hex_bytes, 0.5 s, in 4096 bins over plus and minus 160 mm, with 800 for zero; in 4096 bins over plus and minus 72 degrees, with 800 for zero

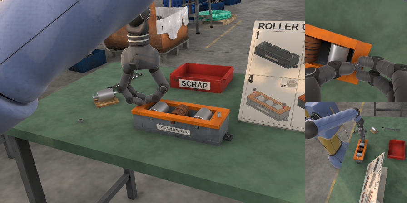R -56 384 829, -1 100 0, -97 0 25, 3, tips 0 -15 158, 15 12 161, -15 10 160. Base. Camera 1306, -4 42 91, 100 8 0

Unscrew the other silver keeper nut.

7E480D80780980024AFFF800800800800800800800800800800800800
